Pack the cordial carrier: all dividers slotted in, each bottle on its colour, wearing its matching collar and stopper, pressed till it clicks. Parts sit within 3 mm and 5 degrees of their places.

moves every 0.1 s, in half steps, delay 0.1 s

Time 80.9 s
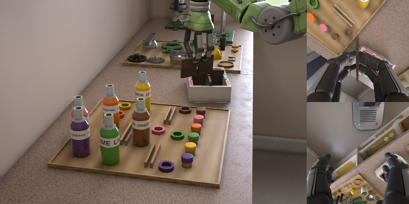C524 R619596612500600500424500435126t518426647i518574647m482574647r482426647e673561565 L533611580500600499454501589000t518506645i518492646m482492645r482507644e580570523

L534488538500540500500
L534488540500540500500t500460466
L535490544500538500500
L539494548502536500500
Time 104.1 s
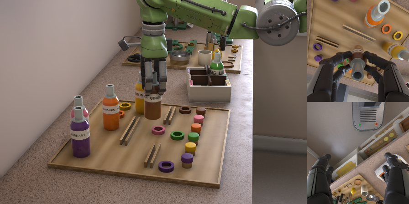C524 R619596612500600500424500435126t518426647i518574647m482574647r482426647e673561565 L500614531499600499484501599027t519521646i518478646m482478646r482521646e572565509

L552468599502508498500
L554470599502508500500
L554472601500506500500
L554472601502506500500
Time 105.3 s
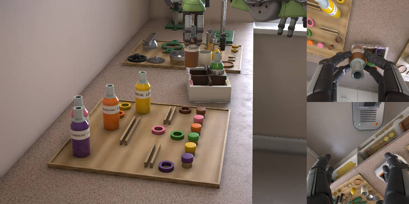C524 R619596612500600500424500435126t518426647i518574647m482574647r482426647e673561565 L530599593500600499499501600027t519521646i518478646m482478646r482521646e574558532

L540514567502502500500
L527532544
L513544519
L504540504
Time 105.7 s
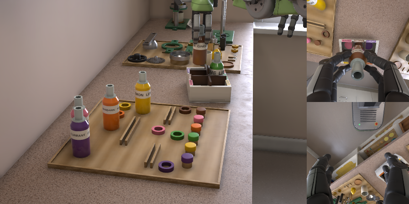C524 R619596612500600500424500435126t518426647i518574647m482574647r482426647e673561565 L538603607500600499501501600027t519521646i518478646m482478646r482521646e574558541

L500526496
hold
hold
hold
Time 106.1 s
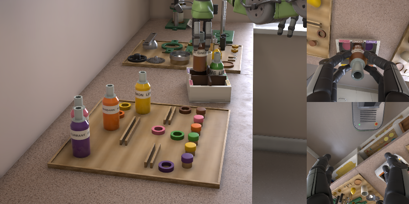C524 R619596612500600500424500435126t518426647i518574647m482574647r482426647e673561565 L538608607500600500501500600027t519521646i518478646m482478646r482521646e575562541

hold
hold
hold
L498498496
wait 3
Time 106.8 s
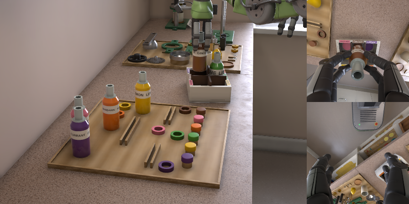C524 R619596612500600500424500435126t518426647i518574647m482574647r482426647e673561565 L537608606500600500501500600027t519521646i518478646m482478646r482521646e575562540

L502512498
L502530498500500502500
L502556498
L502568498
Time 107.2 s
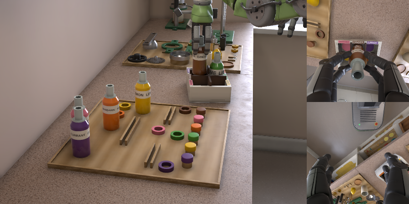C524 R619596612500600500424500435126t518426647i518574647m482574647r482426647e673561565 L538612606499600500501500600027t519521646i518478646m482478646r482521646e575563540

L502564498
L500544498i501522491m501523491r501479491
L500526498
L500514498
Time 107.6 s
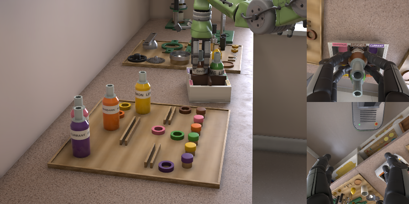C524 R619596612500600500424500435126t518426647i518574647m482574647r482426647e673561565 L538625607499600500501500600027t519521646i518478646m482478646r482521646e576568539

L502504498i501523491m501523491r501479492
Lt499485494i501522491m501523491r501479492
Li501522491m501523491r501479492
Li501522491m501523491r501479492
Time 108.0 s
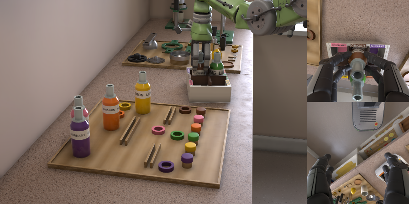C524 R619596612500600500424500435126t518426647i518574647m482574647r482426647e673561565 L538626607499600500501500600027t519521646i518478646m482478646r482521646e576569539

Li501522491m501523491r501479492
L502496498i501522491m501523491r501479492
L502494498i501522491m501523491r501479491
Li501522491m501523491r501479492
L502496498i501522491m501523491r501479492
L502500498i501522491m501523491r501479492
Li501522491m501523491r501479492
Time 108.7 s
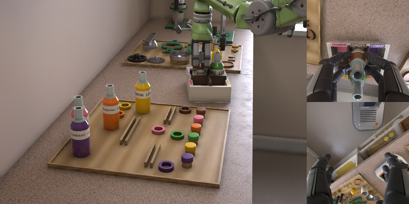C524 R619596612500600500424500435126t518426647i518574647m482574647r482426647e673561565 L538626606499600500501500600027t519521646i518478646m482478646r482521646e576569539

L502500498i501522491m501523491r501479492
Li501522491m501523491r501479492
Li501522491m501523491r501479492
Li501522491m501523491r501479492
L500502498t499488496i501517494m501517494r501484494
Lt500496499i500506499m500506499r500494499
Lt500501500i500499500m500499500r500501500
Lt500501500i500499500m500499500r500501500
L502498496t500501500i500498500m500498500r500501500
L502480496t500502500i500498500m500498500r500502500
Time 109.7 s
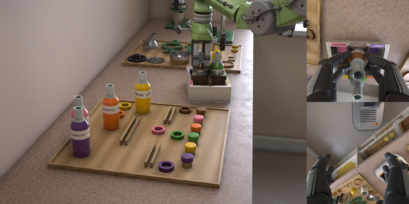C524 R619596612500600500424500435126t518426647i518574647m482574647r482426647e673561565 L538626607499600500501500600031t519523647i518476646m482477647r482523646e576569539

L502456498t500506500i500495500m500494500r500505500
L500426500t499508500i500494500m500493500r500507500
L496412496t499505500i500496500m500495500r500505500
L481418481m500498500
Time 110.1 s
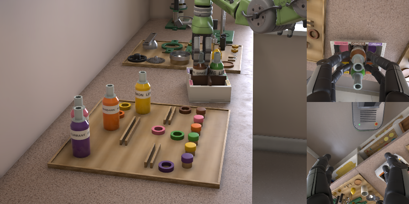C524 R619596612500600500424500435126t518426647i518574647m482574647r482426647e673561565 L538618606499600500501500600041t519529647i518472646m482472647r482528646e576566539

L462438462
L440460440500496500500
L424474425500492500500
L417482415498490500500
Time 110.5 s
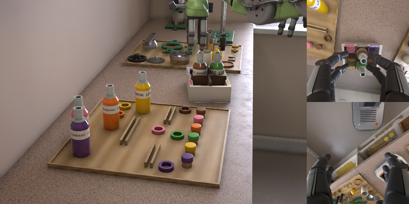C524 R619596612500600500424500435126t518426647i518574647m482574647r482426647e673561565 L531605600499600501500499600045t518531647i518470646m482470647r482530646e573561537

L417486413498488500500
L419490415498486500500
L419490415500486500500
L417492415500486500500
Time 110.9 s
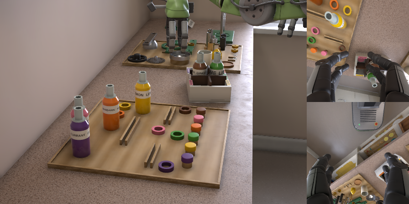C524 R619596612500600500424500435126t518426647i518574647m482574647r482426647e673561565 L514602582499600500491500600045t518531647i518470646m482470647r482530646e568559530

L417494415498486500500
L419496415498488502500
L419498415500488502500
L419500415500486500500
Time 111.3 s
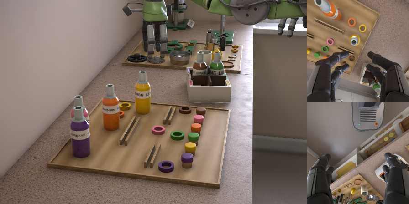C524 R619596612500600500424500435126t518426647i518574647m482574647r482426647e673561565 L499601567500600500483500599045t518531647i518470646m482470647r482530646e560557525

L419502415500486500500
L421506413498488502500
L423510415498490502500
L432516428500492502500
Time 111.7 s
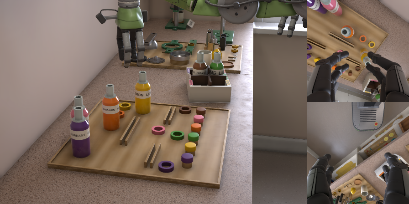C524 R618596612500600500424500435126t518426647i518574647m482574647r482426647e673561565 L480602547500600500473500596045t518531647i518470646m482470647r482530646e551555520

L445524443
L470532466500498502500
L491536485
L502524498
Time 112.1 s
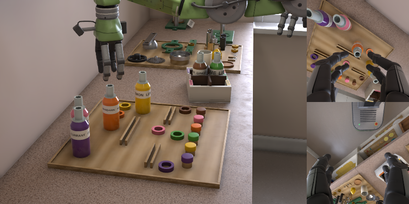C524 R618596612500600500424500435126t518426647i518574647m482574647r482426647e673561565 L469607535501600500469500595045t518531647i518470646m482470647r482530646e543554516

L504508500
hold
hold
L502498500
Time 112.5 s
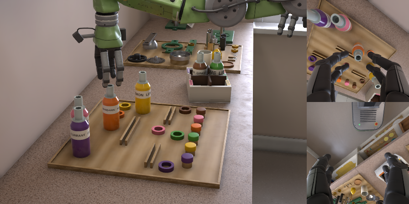C524 R618596612500600500424500435126t518426647i518574647m482574647r482426647e673561565 L469610534500600500469500595045t518531647i518470646m482470647r482530646e543556515

hold
L502508500
L504526502
L504548502
L504566500
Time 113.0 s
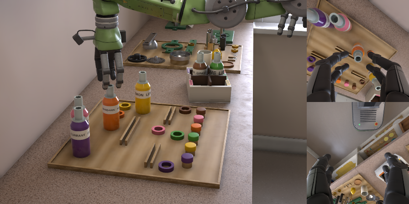C524 R618596612500600500424500435126t518426647i518574647m482574647r482426647e673561565 L468613535500600500469500595045t518531647i518470646m482470647r482530646e543557516

L504566498
L502548500
L502526500
hold
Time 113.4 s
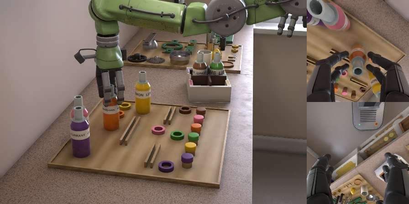C524 R618596612500600500424500435126t518426647i518574647m482574647r482426647e673561565 L469625535500600500469500595045t518531647i518470646m482470647r482530646e543561516

hold
hold
hold
hold
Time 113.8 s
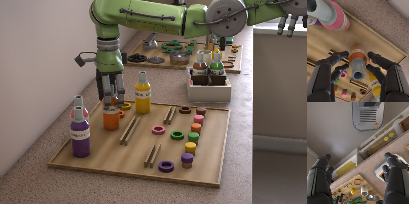C524 R618596612500600500424500435126t518426647i518574647m482574647r482426647e673561565 L469627535500600500469500595045t518531647i518470646m482470647r482530646e544562515

L504498500
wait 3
Lt500495500i500505500m500505500r500495500
hold
Lt500494500i500505500m500505500r500495500
Lt500494500i500505500m500505500r500495500
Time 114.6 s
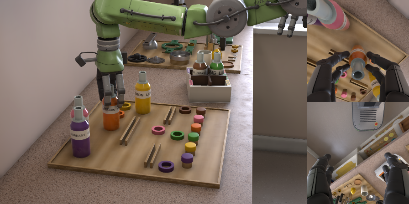C524 R618596612500600500424500435126t518426647i518574647m482574647r482426647e673561565 L469627535500600500469500595038t518527647i518473646m482473647r482527646e544562515

Lt500494500i500505500m500505500r500495500
L502498500t500500499i500500501m500505500r500495500
Lt500497499i500502500m500502500r500499500
Lt500491497i500511496m500510496r500491497
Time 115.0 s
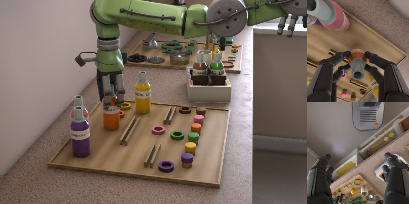C524 R618596612500600500424500435126t518426647i518574647m482574647r482426647e673561565 L469627535500600500469500595033t518524647i518475647m482477647r482523647e544562515

Lt500486496i500518493m500517494r500484494
Lr500484494
L502486502i500516495
L504468506r500485495
L506454526500498500500t500487496i500517494m500517494r500484495
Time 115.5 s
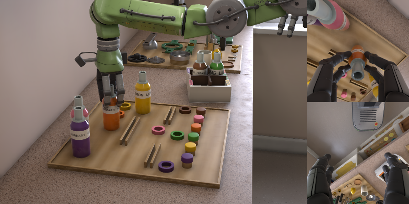C524 R618596612500600500424500435126t518426647i518574647m482574647r482426647e673561565 L469627535500600500469500595028t518522647i518477646m482478646r482521646e544562516

L513450557500496500500
L517454587500490500500t500486495i500520493m500519493r500482494
L520458603500482500500t500484494i500522492m500522492r500480492
L525462610500474500500i500523491m500523491r500479492
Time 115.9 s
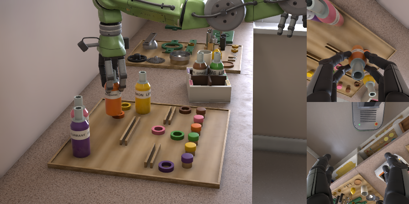C524 R618596612500600500424500435126t518426647i518574647m482574647r482426647e673561565 L470618545500600500466500594028t519521646i518477646m482478646r482521646e543559520

L531462608500468500500
L542466603500464500500
L554466599500462500500
L564468594500462500500
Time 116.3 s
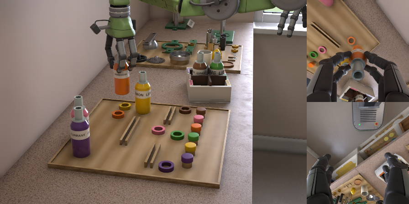C524 R618596612500600500424500435126t518426647i518574647m482574647r482426647e673561565 L476611567500600500447500585028t519521646i518478646m482479646r482521646e544555531

L573468589502462500500
L579472583502462500500
L585474579500460500500
L590476576500460500500
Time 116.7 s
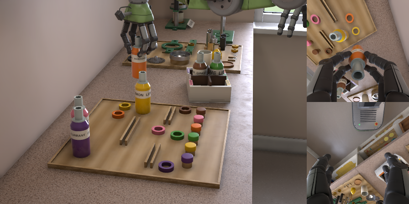C524 R618596612500600500424500435126t518426647i518574647m482574647r482426647e673561565 L489605586500600500426500567028t519521646i518478646m482479646r482521646e550555539

L592476574502462500500
L592478570502462498500
L594478568500462498500
L596478564500462498500
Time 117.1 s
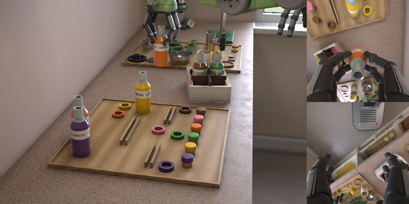C524 R619596612500600500424500435126t518426647i518574647m482574647r482426647e673561565 L507601602499600500410499544028t519521646i518478646m482479646r482521646e558556546

L601480560500462500500
L603484554500462500500
L605488549500466500500
L604494534502472498500
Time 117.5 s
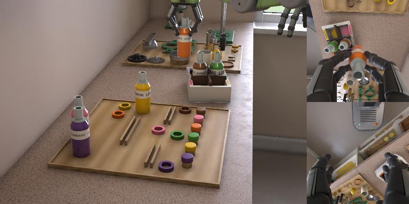C524 R619596612500600500424500435126t518426647i518574647m482574647r482426647e673561565 L527598615499600500402499518028t519521646i518478646m482479646r482521646e566556552

L605500518502480498500
L590514505500486498500
L568530500t499484494i501523491m501522491r501478491
L538544498i501523491m501522491r501479491
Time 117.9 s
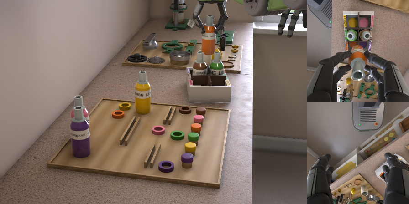C524 R619596612500600500424500435126t518426647i518574647m482574647r482426647e673561565 L548599621499600500400499502028t519521646i518478646m482479646r482521646e576560553

L516546499i501523491m501522491r501479491
L502534498i501523491m501522491r501479492
L498516498i501523491m501522491r501479492
Li501523491m501522491r501479492
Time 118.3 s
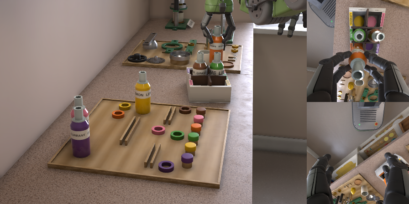C524 R619596612500600500424500435126t518426647i518574647m482574647r482426647e673561565 L553607621500600499400500501028t519521646i518478646m482479646r482521646e578565551

Li501523491m501522491r501479492
Li501523491m501522491r501479492
Li501523491m501522491r501479492
Li501523491m501522491r501479492
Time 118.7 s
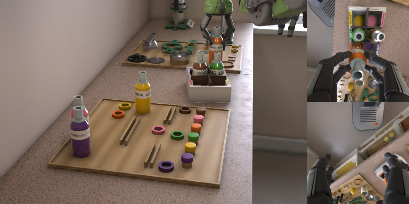C524 R619596612500600500424500435126t518426647i518574647m482574647r482426647e673561565 L553608621500600500400500502028t519521646i518478646m482479646r482521646e578566551

Li501523491m501522491r501479492
L498498496i501523491m501522491r501479492
Li502523491m502522491r502479492
Li502523491m502522491r502479492
Li502523491m502522491r502479492
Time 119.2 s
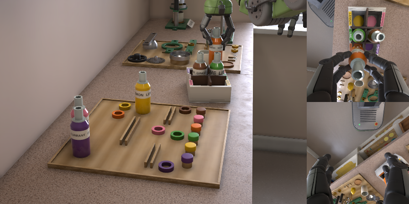C524 R619596612500600500424500435126t518426647i518574647m482574647r482426647e673561565 L552608621500600500400500502028t519521646i518478646m482479646r482521646e578566551

L502500498i502523491m502522491r502479492
L500512498500498502500i502523491m502522491r502479492
L498530498498498502500i502523491m502522491r502479492
L498554498i502523491m502522491r502479492
L500570498i502523491m502522491r502479492
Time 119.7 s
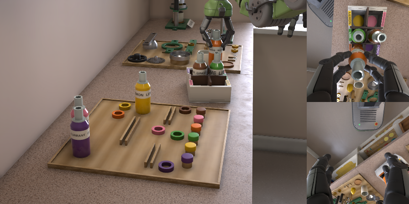C524 R619596612500600500424500435126t518426647i518574647m482574647r482426647e673561565 L552611621499600499400499501028t519521646i518478646m482479646r482521646e578567551

L502564498i502523491m502522491r502479492
L500542498i502523491m502522491r502479492
L500524498i502523491m502522491r502479492
L500514496i502523491m502522491r502479492
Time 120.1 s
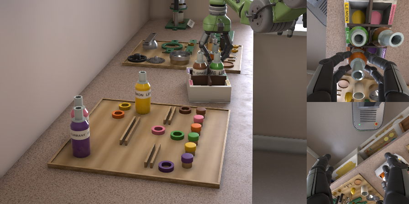C524 R619596612500600500424500435126t518426647i518574647m482574647r482426647e673561565 L552624621499600498400499501028t519521646i518478646m482479646r482521646e579570550

L502506498t499484494i502523491m502522491r502479492
Li502523491m502522491r502479492
Li502523491m502522491r502479492
Li502523491m502522491r502479492
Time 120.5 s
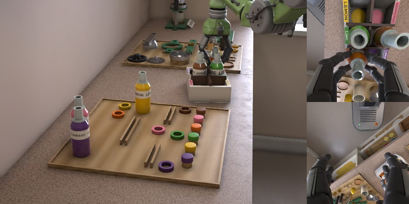C524 R619596612500600500424500435126t518426647i518574647m482574647r482426647e673561565 L552626621499600499400499501028t519521646i518478646m482479646r482521646e579571550

Lt499488496i502518494m502517494r502484494
L500502498t500496499i501506499m501506499r501494499
Lt500501500i500499500m500499500r500501500
Lt500501500i500499500m500499500r500501500
L500498496t500502500i500499500m500499500r500501500
L500480498t500502500i500498500m500498500r500502500
L500458498t500506500i500495500m500495500r500506500
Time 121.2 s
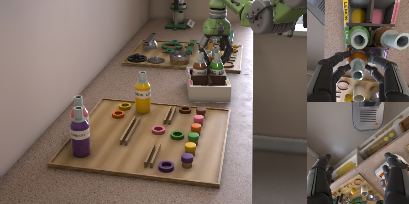C524 R619596612500600500424500435126t518426647i518574647m482574647r482426647e673561565 L552626621499600499400499501033t519524647i518475647m482476646r482523646e579571550

L500428498t500506500i500493500m500493500r500507500
L498412494i500496500
L483418481m500497500
L466440464
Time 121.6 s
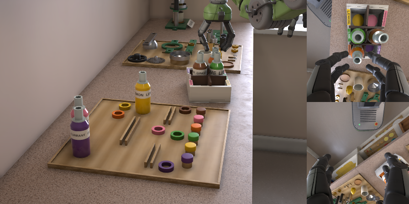C524 R619596612500600500424500435126t518426647i518574647m482574647r482426647e673561565 L552611621499600499400499501045t519530647i518469647m482470647r482530646e578568550

L443458444
L426468429500498500500
L417476419
L415482417500498500500
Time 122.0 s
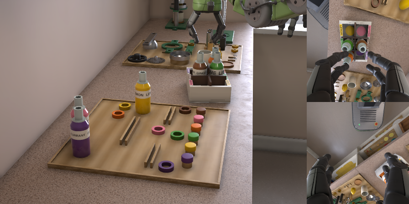C524 R619596612500600500424500435126t518426647i518574647m482574647r482426647e673561565 L542604611499600500400499500045t519531647i518469647m482469647r482530646e575565545

L415488417498496500500
L417492417
L417494419
L417496419500498500500
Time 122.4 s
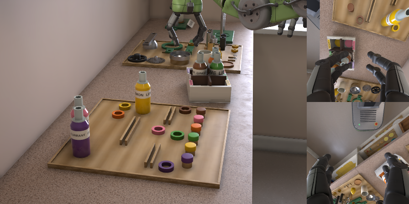C524 R619596612500600500424500435126t518426647i518574647m482574647r482426647e673561565 L524601594500600500400500498045t519531647i518469647m482469647r482531646e569564537

L415500419500496500500
L417504419500496500500
L417508421
L419512423500498502500
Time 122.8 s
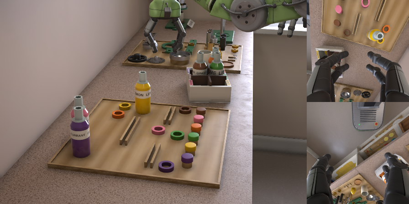C524 R619596612500600500424500435126t518426647i518574647m482574647r482426647e673561565 L505601575501600500400501496045t519531647i518469647m482469647r482531646e563563530

L428518433500498502500
L445524447
L468532468
L487536485
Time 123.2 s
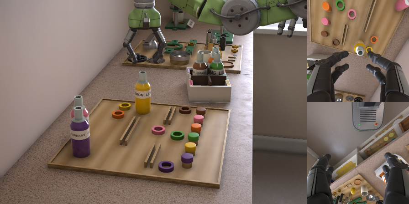C524 R618596612500600500424500435126t518426647i518574647m482574647r482426647e673561565 L491606563501600500400501495045t519531647i518469647m482469647r482531646e556564526

L500524496
hold
hold
L502498500
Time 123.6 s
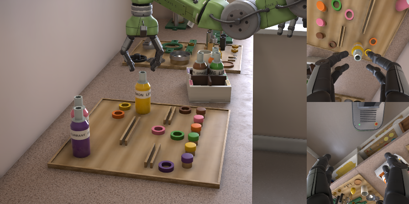C524 R618596612500600500424500435126t518426647i518574647m482574647r482426647e673561565 L491610562500600500400500495045t519531647i518469647m482469647r482531646e556566525

L502502500
L502518500
L504538500
L504558500
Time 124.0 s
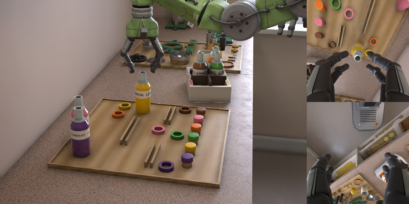C524 R619596612500600500424500435126t518426647i518574647m482574647r482426647e673561565 L491613562500600500400500495045t519531647i518469647m482469647r482531646e556567525

L504568500
L502560498
L502540498
L502518498
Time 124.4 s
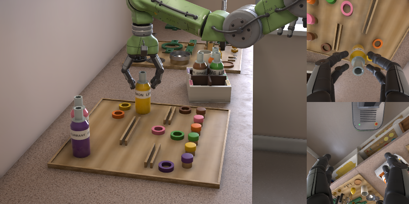C524 R618596612500600500424500435126t518426647i518574647m482574647r482426647e673561565 L491625562500600500400500495045t519531647i518469647m482469647r482531646e557572524

hold
hold
hold
hold
hold
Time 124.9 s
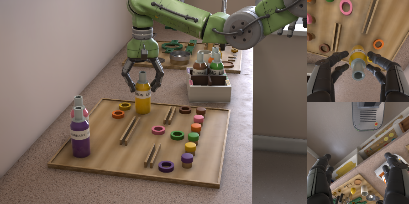C524 R618596612500600500424500435126t518426647i518574647m482574647r482426647e673561565 L491627562500600500400500495045t519531647i518469647m482469647r482531646e558573524

L502498500
hold
L504498500
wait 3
Lt500495500i500505500m500505500r500496500
L500498500
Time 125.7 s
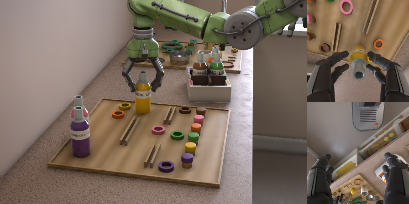C524 R619596612500600500424500435126t518426647i518574647m482574647r482426647e673561565 L491627562500600500400500495045t519530647i518470647m482469647r482530646e558573524

Lt500495500i500505500m500505500r500496500
Lt500495500i500505500m500505500r500496500
L502498498t500494500i500505500m500505500r500496500
Lt500500499i500505500m500505500r500496500
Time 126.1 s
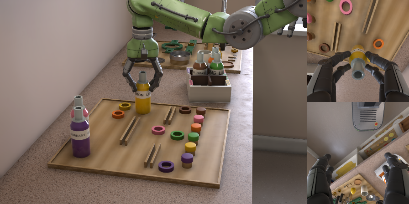C524 R618596612500600500424500435126t518426647i518574647m482574647r482426647e673561565 L491627562500600500400500495033t519524647i518476647m482476647r482525646e558573524

Lt500501499i500500499m500501500r500496500
Lt500497499i500502499m500502499r500499500
Lt500489498i500510497m500510497r500491498
Lt500484496i500520494m500519494r500483494
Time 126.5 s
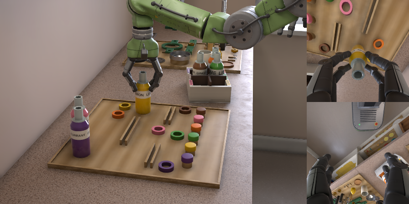C524 R619596612500600500424500435126t518426647i518574647m482574647r482426647e673561565 L491627562500600500400500495031t519524646i518476646m482477647r482524647e558573524

Lt500482494i500525491m500524491r500477491
Lr500479492
L504488500
L510472503m500522491
L527456512r500479492
